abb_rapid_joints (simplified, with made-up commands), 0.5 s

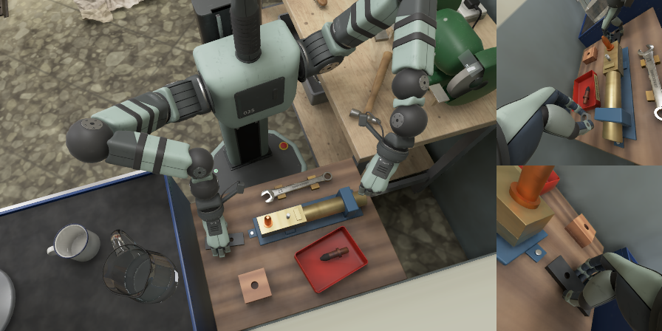R joints 144 44 45 137 65 14 4, 436 -230 13, 0 -1 -100, 98 -18 0, 28, tips 13 20 104, 17 60 105, 3 60 105, -11 59 102. L joints 163 30 24 113 12 -31 -49, 471 136 139, -1 0 -100, -65 76 0, 5, tips 14 -27 105, 13 -51 105, 6 -38 52, -8 -36 47. Torso joints 639. Base. Camera 664 -186 937, -40 9 -91, 35 93 -6
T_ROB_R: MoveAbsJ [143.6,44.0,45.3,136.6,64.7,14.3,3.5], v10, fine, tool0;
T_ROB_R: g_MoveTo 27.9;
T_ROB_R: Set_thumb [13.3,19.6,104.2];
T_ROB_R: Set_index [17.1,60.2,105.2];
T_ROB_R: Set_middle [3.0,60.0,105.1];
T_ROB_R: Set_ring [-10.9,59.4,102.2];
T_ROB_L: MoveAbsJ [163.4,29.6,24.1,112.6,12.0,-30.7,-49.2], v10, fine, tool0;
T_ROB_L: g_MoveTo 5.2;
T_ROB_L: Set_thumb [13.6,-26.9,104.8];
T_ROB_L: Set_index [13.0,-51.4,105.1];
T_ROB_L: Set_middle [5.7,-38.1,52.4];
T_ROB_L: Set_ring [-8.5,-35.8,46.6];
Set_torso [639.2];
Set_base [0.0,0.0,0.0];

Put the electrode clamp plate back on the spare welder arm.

T_ROB_R: MoveAbsJ [146.8,44.8,48.2,135.8,67.3,9.1,2.6], v50, fine, tool0;
T_ROB_R: g_MoveTo 12.9;
T_ROB_R: Set_thumb [14.7,44.1,95.6];
T_ROB_R: Set_index [17.3,45.2,101.2];
T_ROB_R: Set_middle [3.1,52.1,103.3];
T_ROB_R: Set_ring [-10.6,56.2,101.4];
T_ROB_L: MoveAbsJ [163.6,29.6,24.1,112.7,12.1,-30.7,-49.1], v10, fine, tool0;
T_ROB_L: g_MoveTo 0.1;
T_ROB_L: Set_thumb [13.6,-37.9,101.8];
T_ROB_L: Set_index [14.9,-39.8,101.2];
T_ROB_L: Set_middle [5.6,-38.2,52.3];
T_ROB_L: Set_ring [-8.5,-35.9,46.5];
